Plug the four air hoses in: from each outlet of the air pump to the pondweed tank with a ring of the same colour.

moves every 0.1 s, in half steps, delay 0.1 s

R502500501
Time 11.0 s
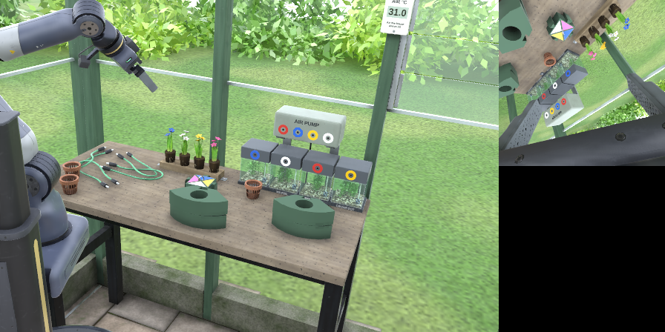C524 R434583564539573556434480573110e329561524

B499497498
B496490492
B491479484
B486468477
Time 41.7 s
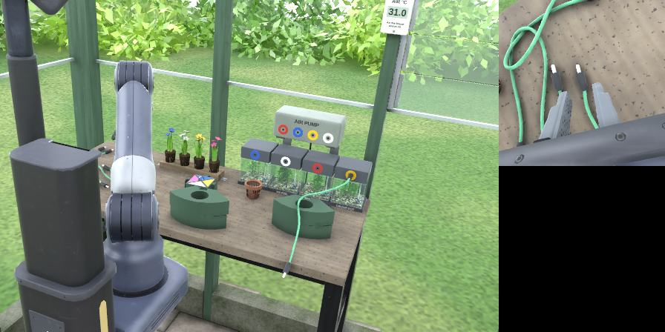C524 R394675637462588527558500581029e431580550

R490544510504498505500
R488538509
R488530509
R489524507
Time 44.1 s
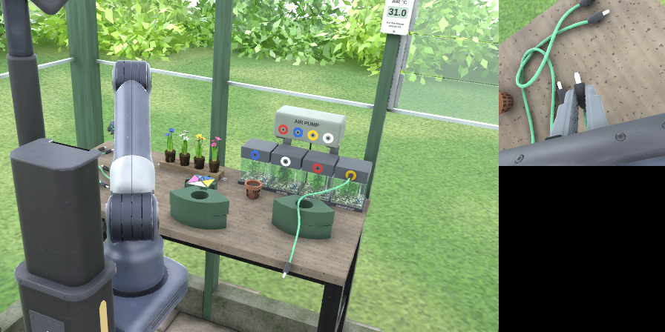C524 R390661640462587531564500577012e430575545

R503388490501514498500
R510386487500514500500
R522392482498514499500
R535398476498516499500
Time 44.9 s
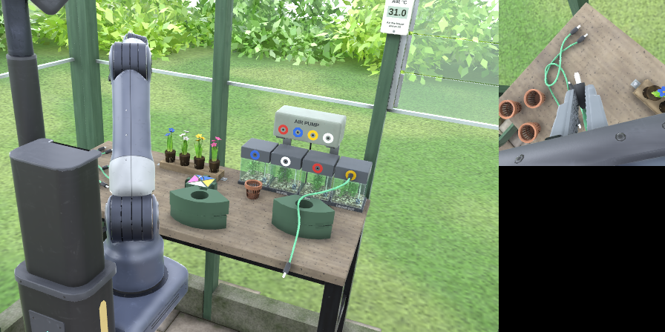C524 R402617631472588538580500560012e437561524

R582436453500516500500
R583440451500516500500
R583438451500518500500
R583438451498518499500
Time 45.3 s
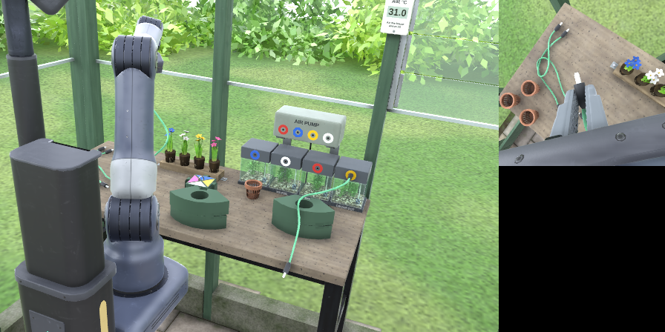C524 R420603621477588541587500549012e442556511

R583440451498516499500
R583438451500516500500
R583438451500518500500
R582440453500518500500
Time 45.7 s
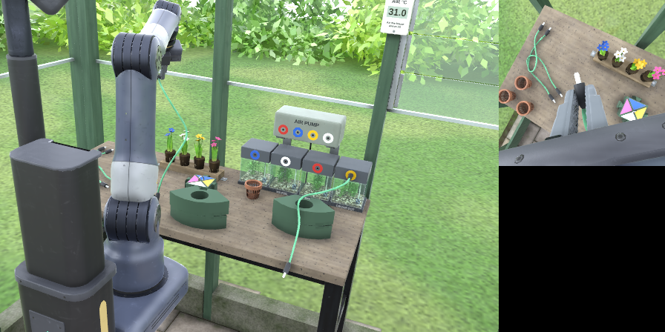C524 R438590611482588544593500538012e445553501

R582440453498518499500
R583440451498518499500
R583438451500516500500
R582440453500516500500
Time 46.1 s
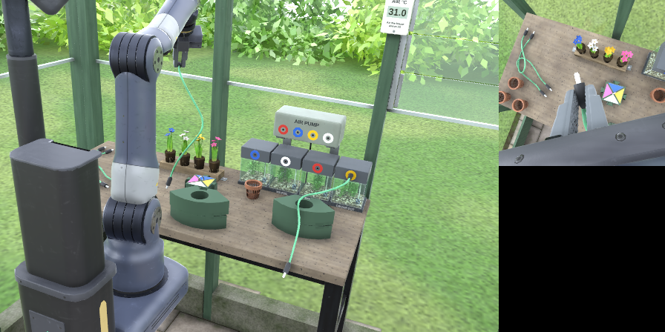C524 R456577601488588546597500525012e447552496

R584442454499518497500
R587446453499518497500
R593462454500516500500
R599484456500514500500
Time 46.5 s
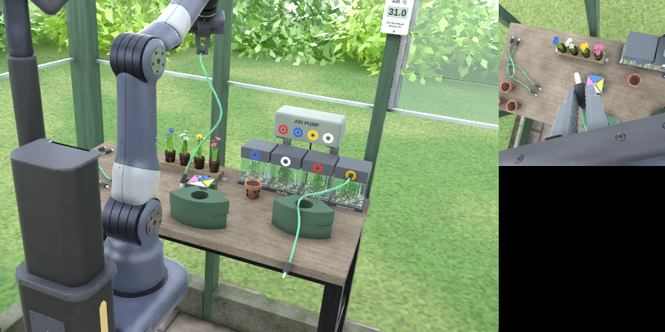C524 R474565591494588547599500513012e449552495

R603508462500512500500
R598532471498510499500
R593556479498506499500
R588570484
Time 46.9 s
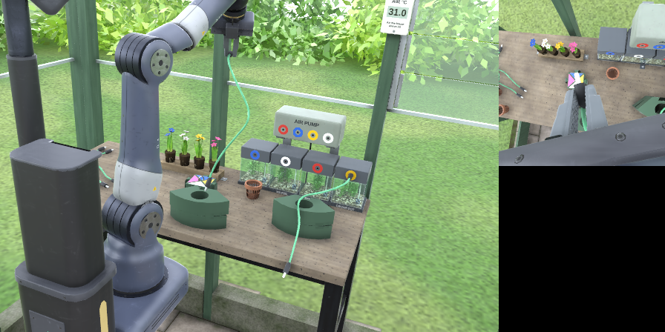C524 R496568584497588547600500505012e452553495

R581574487501502498500
R580576489501504498500
R579578488
R580578489498502499500
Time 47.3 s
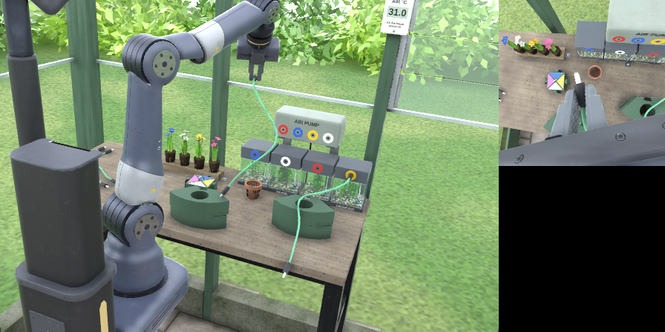C524 R514585581498588548600500503012e456553497

R580576489
R580578489500502500500
R579576488
R580578486498502499500
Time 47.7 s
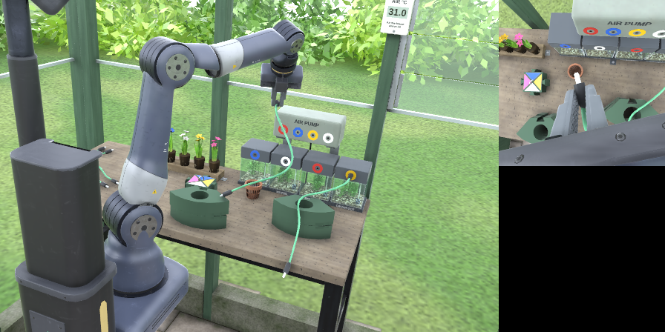C524 R531602579498588547600501502012e465556501

R579576488498502499500
R579576488501502498500
R576578488501504498500
R571580493500506500500
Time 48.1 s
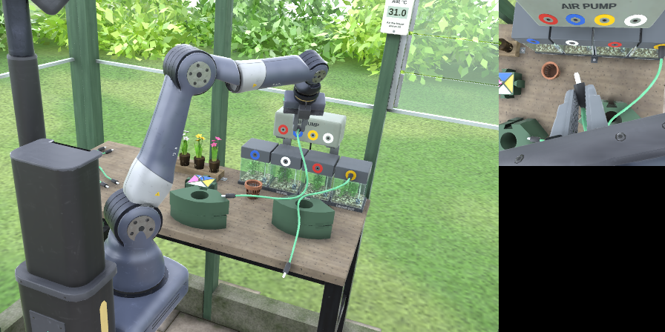C524 R548619576499588547600500501012e478561505

R560582500500512500500
R545590510500520500500
R519590520499528497500
R490582533499534497500
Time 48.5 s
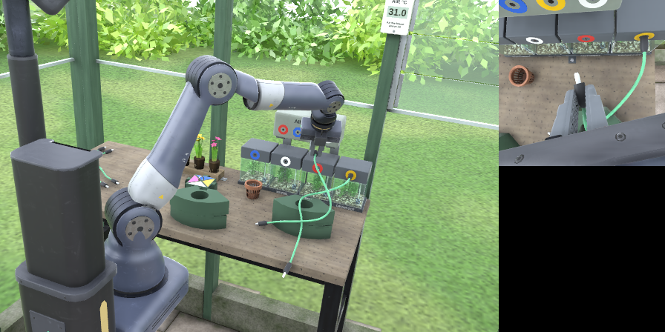C524 R560638577504588547599501490012e486566510

R474574541500534500500
R479562541500526500500
R491548536500516500500
R499534530500508500500
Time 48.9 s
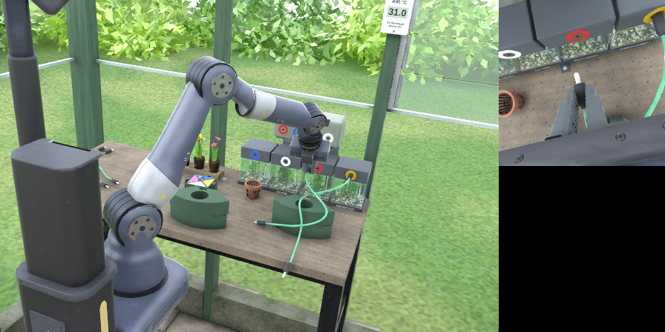C524 R556654585515588544595500469012e485567515

R502520517
R500508507
hold
hold
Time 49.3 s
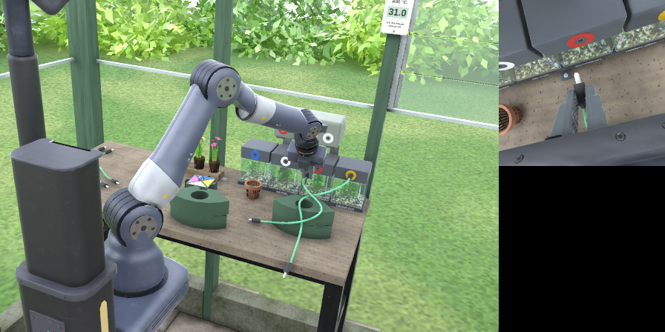C524 R557658589516588544594500467012e486569517

hold
hold
hold
R497498498
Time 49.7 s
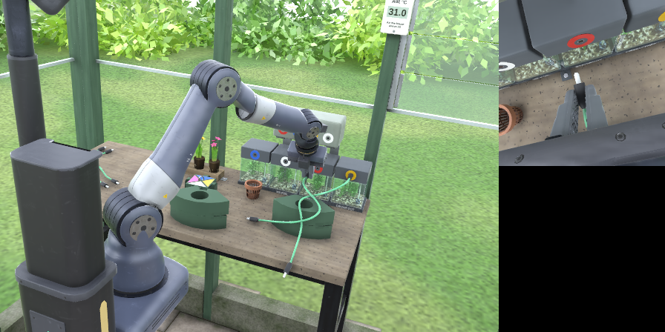C524 R557657589516588544594500467012e486569517

hold
hold
hold
R509498505
R518496513
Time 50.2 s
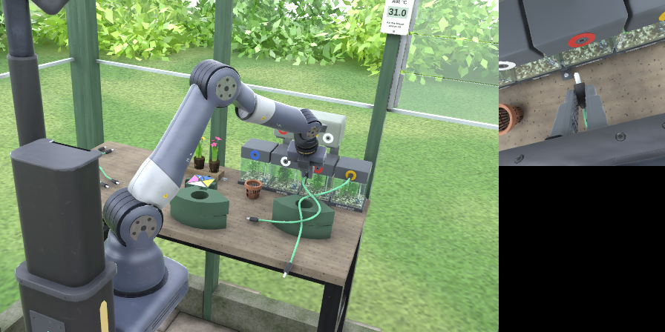C524 R557657589516588544594500467012e487569517

R523496516
R524494518500502500500
R521494516
R512496516
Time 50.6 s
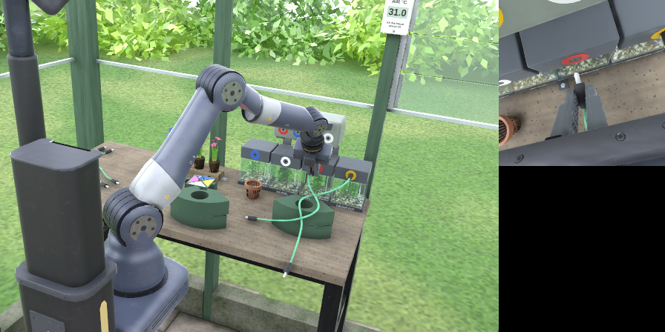C524 R562657593516589544594500466012e490572520

R508498514500500500500
R506498513
R505498512
R501498510
